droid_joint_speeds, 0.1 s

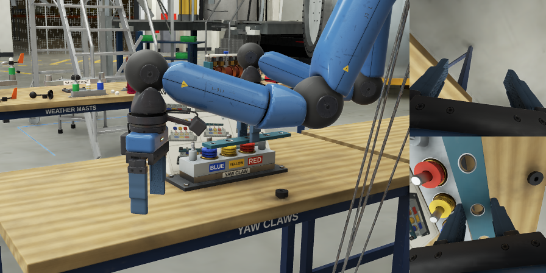R joints -8 -6 117 0 -111 -39, 386 -173 137, 0 0 -100, -73 68 0, 42. L joints 25 17 91 0 -108 -25, 490 408 149, 0 0 -100, 0 100 0, 94. Torso joints 834. Base. Camera 211 1253 463, 20 -95 -22, -98 -21 1

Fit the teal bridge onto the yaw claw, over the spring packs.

[0.31, 0.33, -0.07, 0.02, -0.18, -0.18, 0.65, 0.00, -0.01, 0.02, 0.00, -0.01, 0.00, 0.00, 0.000, 0.000, 0.000, 0.00]
